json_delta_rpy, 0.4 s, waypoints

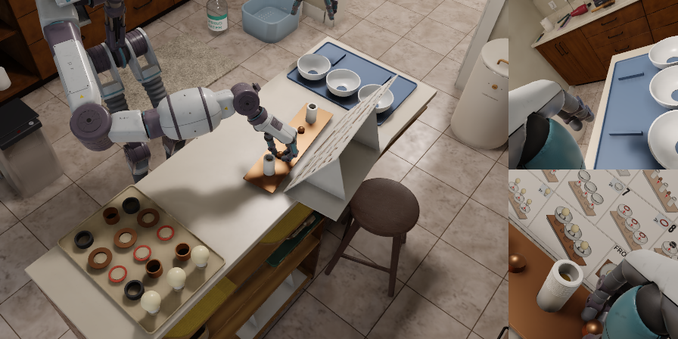R 757 156 43, -2 0 -100, 85 53 -1, 15, tips 21 41 153, 34 75 154, 9 77 154. L 381 612 195, 1 0 -100, -70 -71 0, 119, tips 22 14 152, 34 -130 153, 9 -130 155. Camera 1557 -551 1267, -50 38 -78, 60 80 0

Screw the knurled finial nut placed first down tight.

{"right": {"position": {"x": 1.9, "y": 2.3, "z": 0.1}, "rotation": {"roll": -0.3, "pitch": -0.8, "yaw": -48.6}, "grip": 0.01, "thumb": {"thumb_x": 0.0, "thumb_y": 0.8, "thumb_z": 0.1}, "index": {"index_x": -0.9, "index_y": -0.1, "index_z": 0.0}, "middle": {"middle_x": -0.4, "middle_y": 0.1, "middle_z": 0.2}}, "left": {"position": {"x": 0.6, "y": 0.3, "z": -0.5}, "thumb": {"thumb_x": -0.1, "thumb_y": 0.1, "thumb_z": 0.0}, "index": {"index_x": -0.8, "index_y": 0.5, "index_z": -0.1}, "middle": {"middle_x": 0.0, "middle_y": -0.2, "middle_z": 0.0}}}
